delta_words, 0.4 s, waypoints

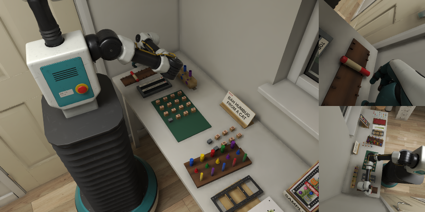R -191 1025 1293, 1 94 34, -97 10 -24, 23, tips 15 20 124, 15 74 125, 6 43 74, -10 40 66, -21 39 60. Base. Camera 1850, -5 74 67, 100 7 0

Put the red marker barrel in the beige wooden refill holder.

R left 43 down 15 near 32 tipnear 7 ccw 15 tipleft 3 close 1t500500500i500500500m500500500r500500500l499500499 B500500500
